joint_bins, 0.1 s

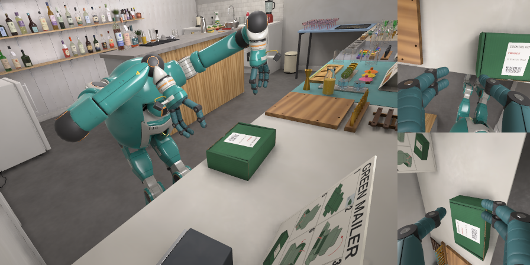R joints 107 60 -44 116 70 -97 -120, 563 -99 988, 56 16 -82, -79 -21 -58, 59, tips 0 -39 145, 12 38 147, -12 38 147. L joints 137 71 -81 86 -72 107 -29, 544 246 1022, -1 7 -100, 25 -97 -7, 50, tips 0 34 146, 12 -33 146, -12 -33 147. Torso joints 344. Base. Camera 1108 -488 1326, -71 52 -47, 63 77 -11

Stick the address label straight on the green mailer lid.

done
